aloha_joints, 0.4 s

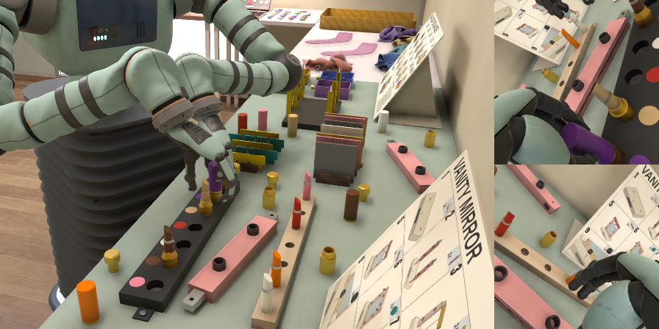R joints 54 33 -33 99 66 -98 61, 570 -100 136, 0 0 -100, 94 34 0, 50, tips 12 8 105, 20 70 105, 5 71 105. L joints 57 27 -62 116 61 -122 122, 438 12 77, 0 0 -100, -100 3 0, 18, tips 13 -24 104, 20 -55 105, 5 -53 105. Torso joints 222. Base. Camera 1133 -500 513, -69 58 -43, 64 77 1
[0.987, 0.474, -1.085, 2.019, 1.066, -2.136, 2.125, 0.22, 0.013, -0.024, 0.104, 0.020, -0.055, 0.105, 0.005, -0.053, 0.105, 0.937, 0.572, -0.579, 1.733, 1.148, -1.710, 1.060, 0.62, 0.012, 0.008, 0.105, 0.020, 0.070, 0.105, 0.005, 0.071, 0.105, 0.222, 0.000, 0.000, 0.000]

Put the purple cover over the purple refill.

[0.979, 0.475, -1.096, 2.005, 1.043, -2.107, 2.111, 0.03, 0.015, -0.041, 0.098, 0.019, -0.046, 0.102, 0.005, -0.046, 0.103, 0.939, 0.571, -0.579, 1.729, 1.149, -1.709, 1.058, 0.62, 0.012, 0.008, 0.105, 0.020, 0.070, 0.105, 0.006, 0.071, 0.105, 0.221, 0.000, 0.000, 0.000]
